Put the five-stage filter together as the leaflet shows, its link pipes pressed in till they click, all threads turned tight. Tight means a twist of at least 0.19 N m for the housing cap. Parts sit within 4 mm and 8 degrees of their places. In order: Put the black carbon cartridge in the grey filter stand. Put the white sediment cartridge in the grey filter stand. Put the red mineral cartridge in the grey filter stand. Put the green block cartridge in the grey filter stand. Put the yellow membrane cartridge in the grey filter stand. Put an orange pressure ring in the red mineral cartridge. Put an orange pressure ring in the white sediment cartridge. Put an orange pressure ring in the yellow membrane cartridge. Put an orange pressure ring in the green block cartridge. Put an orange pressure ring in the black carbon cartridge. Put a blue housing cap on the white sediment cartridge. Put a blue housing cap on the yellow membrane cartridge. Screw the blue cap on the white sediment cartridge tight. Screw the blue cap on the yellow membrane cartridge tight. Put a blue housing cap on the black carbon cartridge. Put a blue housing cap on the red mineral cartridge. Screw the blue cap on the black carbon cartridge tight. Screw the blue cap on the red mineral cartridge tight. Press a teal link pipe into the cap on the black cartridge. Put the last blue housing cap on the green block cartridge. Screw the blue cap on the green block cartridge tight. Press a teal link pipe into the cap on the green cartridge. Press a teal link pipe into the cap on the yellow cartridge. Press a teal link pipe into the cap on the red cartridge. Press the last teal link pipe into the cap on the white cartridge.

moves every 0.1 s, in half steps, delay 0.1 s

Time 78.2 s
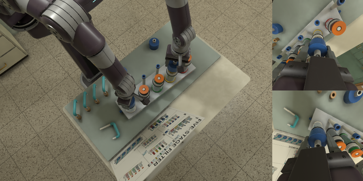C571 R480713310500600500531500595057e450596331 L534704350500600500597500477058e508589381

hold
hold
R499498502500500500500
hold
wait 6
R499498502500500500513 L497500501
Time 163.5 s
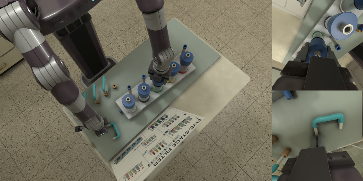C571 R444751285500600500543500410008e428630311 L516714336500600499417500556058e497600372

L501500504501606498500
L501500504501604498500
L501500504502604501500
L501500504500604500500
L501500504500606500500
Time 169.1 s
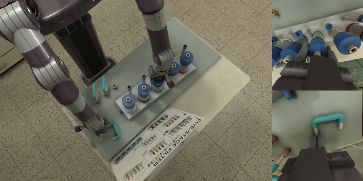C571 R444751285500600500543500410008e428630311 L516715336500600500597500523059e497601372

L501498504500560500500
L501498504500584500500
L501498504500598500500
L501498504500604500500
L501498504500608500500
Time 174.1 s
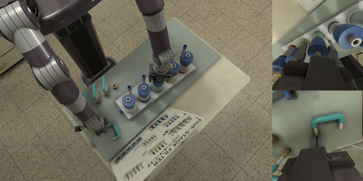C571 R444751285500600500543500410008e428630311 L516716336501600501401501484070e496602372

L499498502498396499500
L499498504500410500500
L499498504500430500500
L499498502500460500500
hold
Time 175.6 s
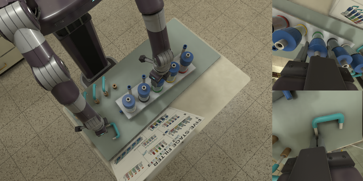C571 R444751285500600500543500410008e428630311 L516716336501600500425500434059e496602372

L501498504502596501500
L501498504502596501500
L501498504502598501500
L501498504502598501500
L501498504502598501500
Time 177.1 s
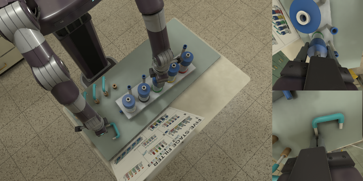C571 R444751285500600500543500410008e428630311 L516716336500600499480501598059e497602372

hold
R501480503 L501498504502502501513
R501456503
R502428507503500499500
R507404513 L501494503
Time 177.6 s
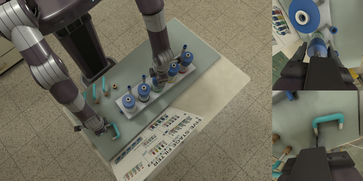C571 R444745285500600499543499410009e429621310 L516716336500600500481500598072e497602372

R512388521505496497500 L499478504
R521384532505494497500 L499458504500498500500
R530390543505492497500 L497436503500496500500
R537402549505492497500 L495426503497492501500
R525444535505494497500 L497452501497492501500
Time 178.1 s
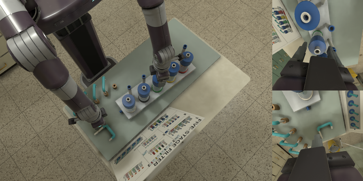C571 R450716292504600502547500411000e431592316 L516706337500600499479500598072e495591374

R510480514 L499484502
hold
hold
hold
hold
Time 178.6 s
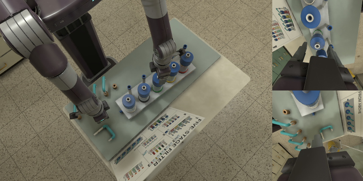C571 R453711295504600504548501412000e432590317 L516702336499600499477501597072e495590374

R494504500500522500500
R491512495501546503500
R487518488501568503500
R484522484501584503500
R481524486503592503500
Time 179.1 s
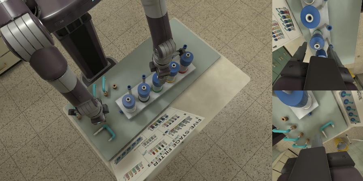C571 R450714293504600503511502401000e431594315 L516702337499600499477501597072e495590374

R479524485503592503536
R481524486501592503500
R481524486501592503500
R480526483501590503500
R480526483501590503500
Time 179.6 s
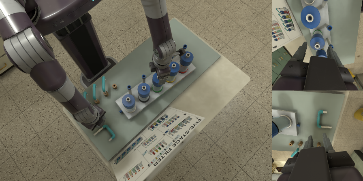C571 R445722288503600502430504428036e428601311 L516702337499600499477501597072e495589374

R480526483499592502500
R481528486499594502500
R481526486499592502500
R482526484499590502500
R481528486499592502500
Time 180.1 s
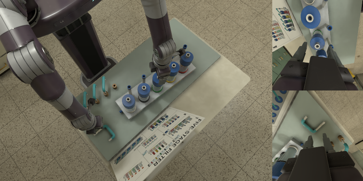C571 R440730283501600501400501507036e425609307 L516702337499600499477501597072e495589374

R481530486499592502500
R483532486497586501500
R487534489498574499500
R492532493498544499500
R496526499498518499500
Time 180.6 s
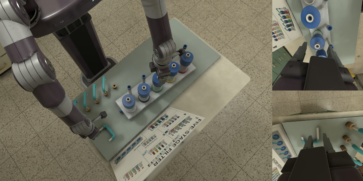C571 R436739279500600500433500574036e423619306 L516702336499600499477501597072e495589374

R497514503
R499504504
hold
hold
hold
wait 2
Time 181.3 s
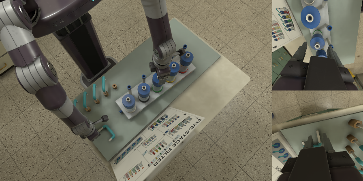C571 R436742279500600500436501577036e423621306 L516702337499600499477501597072e495589374

hold
hold
R501496503
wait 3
R501508504
R501520504
R501528504
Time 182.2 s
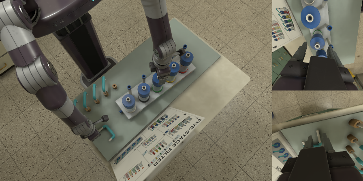C571 R436744279500600500436501577036e423624306 L516702337499600499477501597072e495589374

R499530504500502500500
R499526504
R499518502500500500500
R499508502
hold
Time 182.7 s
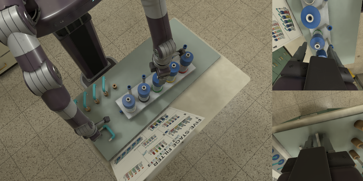C571 R436751279500600500436500577036e422630307 L516702336499600499477501597072e495589374

hold
hold
R499498502500500500464
hold
hold
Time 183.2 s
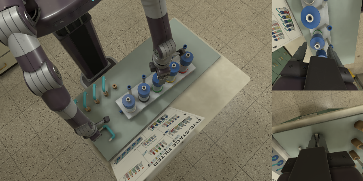C571 R436751279500600500436500577008e422630307 L516702337499600499477501597072e495589374

hold
R501498503
hold
hold
R499480502 L495486503497488503500
R501456504 L489472501493472508500
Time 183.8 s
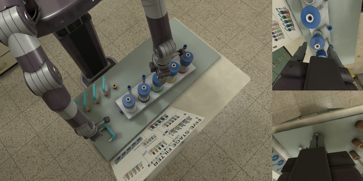C571 R436751279500600500436500577008e423629307 L516702337499600499476501597072e495588375

R505426510501500498500 L482464503491454516500
R511404518503500497500 L477462501489440522500
R523392528508500496500 L475462500490434524500
R536390540510500495500 L475462500492434527500
R546398552508500494500 L475464500494434532500
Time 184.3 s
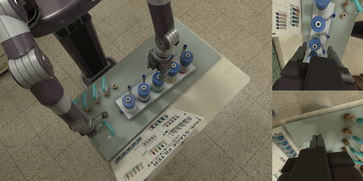C571 R440728283503600502437501577008e425603308 L510692336486598486432500573072e496580380

R556406562506498494500 L475466499496434534464
R563418572505496497500 L475466500499434535500
R568428576505494497500 L475466500501436538500
R571440581508494494500 L473466500502438540500
R572448583512496489500 L473466500506440542500
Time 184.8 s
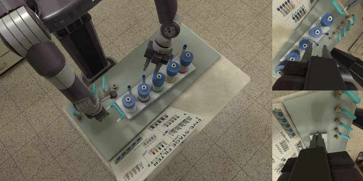C571 R456706300507600506434500575008e434583321 L504684335469590471406474521036e498575386

R563458572519498481500 L473466500510442543500
R553466559525498474500 L473466498509444545500
R544470547528498471500 L471466497510446547500
R539472542529500469500 L473466498512448548500
R538472539527500469500 L479470500513458540500
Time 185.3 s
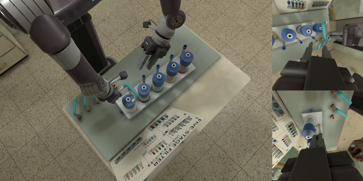C571 R471696317525594524433499574008e434580326 L497675335453577457427439469036e500572389

R539472542527500469500 L485478502509470530500
R537472541529500469500 L491488501505484518500
R536474539526500470500 L496494501
R530478532522500476500 L497498501
R520482523516500482500
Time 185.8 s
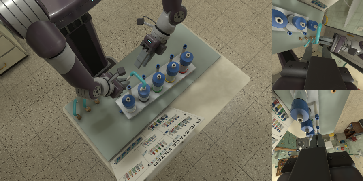C571 R482689327548576544433499574008e432584325 L494671335447571452448429453036e501572390

R510488514509500490500
hold
R499498504501500498500
hold
hold
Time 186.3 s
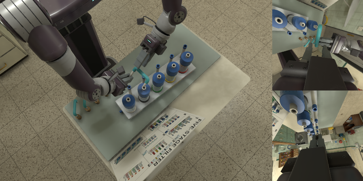C571 R484687329553570548433499574008e432585325 L494671335447570452447429453036e501572390

hold
hold
hold
R497500501
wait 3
L494508498
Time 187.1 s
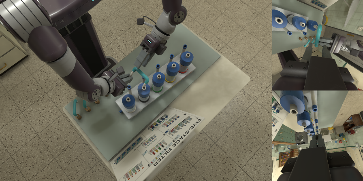C571 R483688329553570548433499574008e432585325 L494671335447570452447429453036e501572390

L487520494501500498500
L485524489
L483522488
L483520488
L484516491
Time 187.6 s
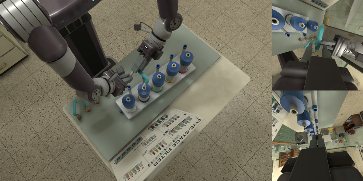C571 R483688329553570548433499574008e432585325 L490677331448571453447430453036e500576386

L490510497
hold
L499498502
L499496502500500500464
hold
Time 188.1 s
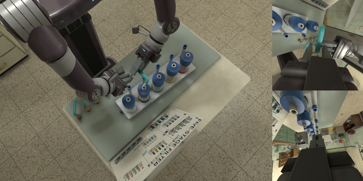C571 R483688329553570548433499574008e432585325 L489678331448571453447430453024e499577385

L497498501
hold
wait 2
R499498502500500500528
hold
hold
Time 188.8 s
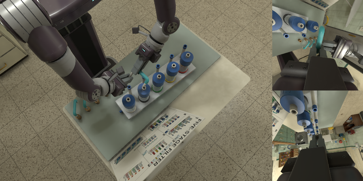C571 R483688329553570548433499574035e432585325 L489678331448571453447430453014e499577385

hold
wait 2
R492492498
R484480491
R479472485
R479470485498498499500
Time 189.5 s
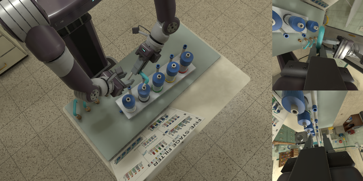C571 R481685327553570548433499575036e429582324 L489678331448571453447430453014e499577385

R476478488491494501500
R471488491482488505500
R466496489472480508500 L501500504501502496500
R459504489465474510500 L503500505501506490500
R456510488463472511500 L506504508503512482500
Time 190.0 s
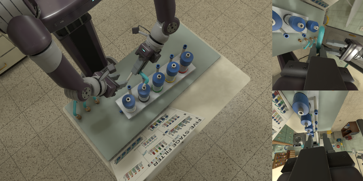C571 R474682323545579542425508566036e426574327 L489679331449572454445431453014e499576385

R452514485462470513500 L509512511505518470500
R452514485464468514500 L510518514507524464500
R452514487465468516500 L510520514509526463500
R450514484467468517500 L512520514511526464500
R450514484469468520500 L512520514513528464500
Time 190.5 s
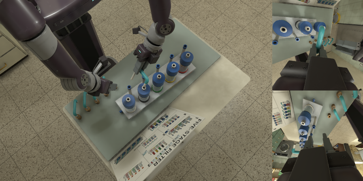C571 R461686319525594523409515538036e425569331 L492683334464587467420453463014e494573383

R452514485470468522500 L512520514515530465500
R452514485472468523500 L512520514515530467500
R456512486477472520500 L514520517516530469500
R465508491483478515500 L514522517518530470500
R478506495488484511500 L512524514519530472500
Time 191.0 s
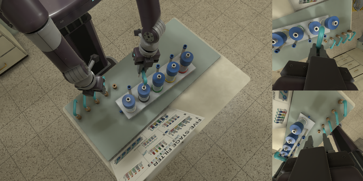C571 R449689315504600504400504508036e428567332 L496689337486598487403484485014e488574377

R490502499494492506500 L510528514518528476500
L507530511514520483500
L504530508507508490500
L501522504501502496500
hold
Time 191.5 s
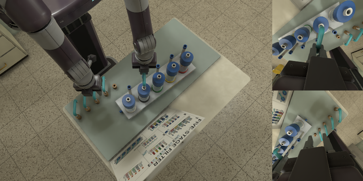C571 R447690314500600500400500503036e429567333 L499697339500600500400500501014e486580372

hold
L499498504
hold
hold
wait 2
R490508499500482500500 L497506501
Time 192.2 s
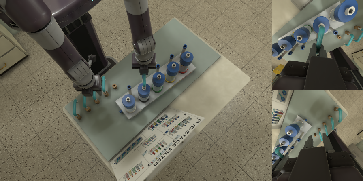C571 R447690314500600500400500503036e429567333 L499697339500600500400500501014e486580372

R475520494500464500500 L497516501
R452540487500458500500 L498518499
R429558480498462499500 L498518499
R415570476498484499500 L497520501
R410576474500510500500 L499516502
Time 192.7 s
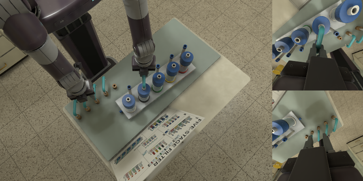C571 R432703310500600500404500474036e424577322 L498702339500600500400500501014e486584370

R410580474499522502500 L499516502
R412580474497526501500 L499520504
R427572479498522499500 L499520502
R447562483498516499500
R472548489498510499500
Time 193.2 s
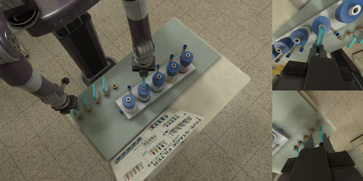C571 R411723304500600501400500492036e410596309 L498703339500600500400500501014e487585370

R493534496
R500518500
Re489510543
Re487502542
R503498499
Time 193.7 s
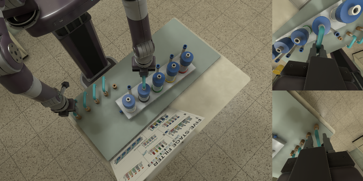C571 R410728303500600500400500494036e409601308 L498703339500600500400500501014e486585370

Re487502542
Re487504542
Re487504542
Re489504543
Re487504542
Re487504542
Re487504542
Re487504542
R503500499
R505500497
Re489506541
Re489506541
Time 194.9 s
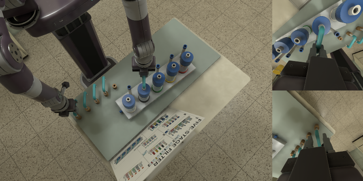C571 R410728303500600500400500494036e409601308 L498703339500600500400500501014e486585370

Re487506540
Re487506540
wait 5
L499508502
L497498501
L497494501
R499498502 L497492501
hold
